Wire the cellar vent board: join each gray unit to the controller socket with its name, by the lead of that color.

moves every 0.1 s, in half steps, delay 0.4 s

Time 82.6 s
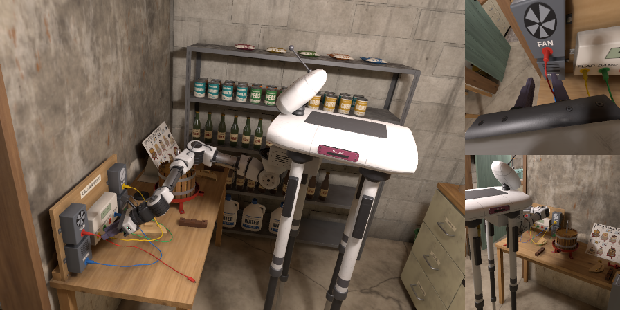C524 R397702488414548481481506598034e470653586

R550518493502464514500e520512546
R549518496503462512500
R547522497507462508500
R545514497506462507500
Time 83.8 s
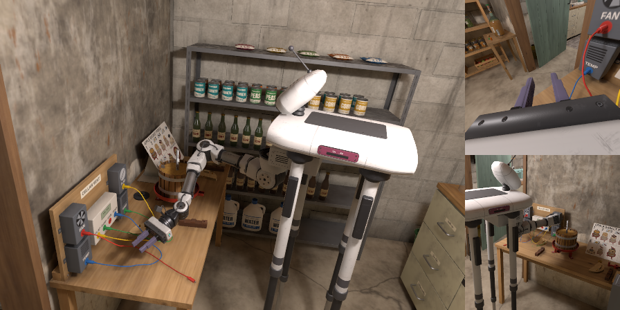C524 R428714486445531423417491556034e482658612

R540514503515464494500
R542514502515464495500
R542512502515462495500
R540512503513462496500
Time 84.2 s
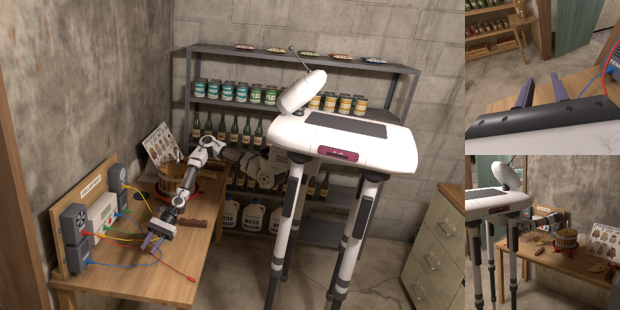C524 R437717486468540414405489531034e483653613

R541512505514464498500
R541512505516464497500
R539510505516464497500
R539510505516464497500
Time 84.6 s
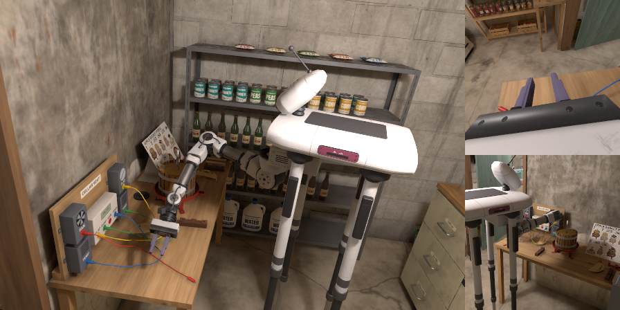C524 R446720487493550414400491503034e483649611

R539510505515464500500e486474467
R539508505515464502500e485474463
R537508506516464504500
R535508504516464504500
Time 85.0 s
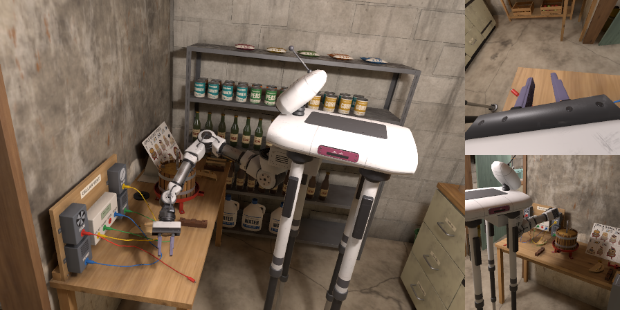C524 R456722488519561423404494472034e480645606

R532504503516466506500
R532502503515466510500
R530500504515466510500
R530504504515466510500
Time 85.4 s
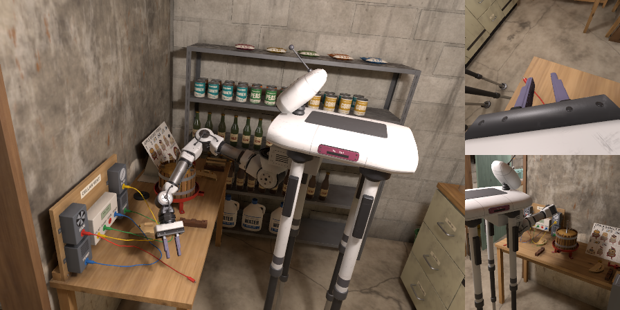C524 R463724489534568435413496450034e477641598

R529520500514466511500e487502464
R529536498511472509500e483518465
R521546494508484506500
R515546494
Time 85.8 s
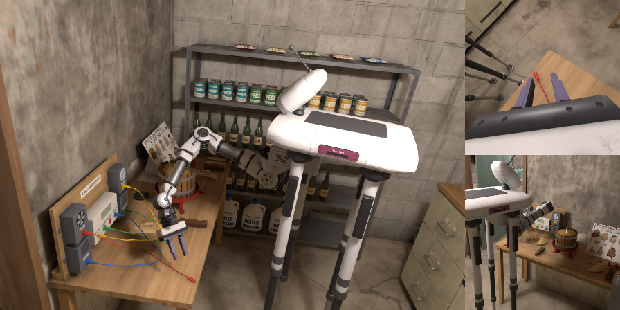C524 R470725490544578456431498428034e475635589

R507530496500498500500
hold
hold
hold
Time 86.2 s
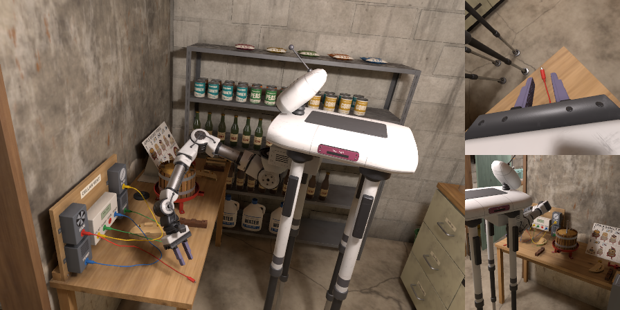C524 R475732490546582467442500419034e472639583

R514528492
R527554486502502499500
R526564488
R511556495
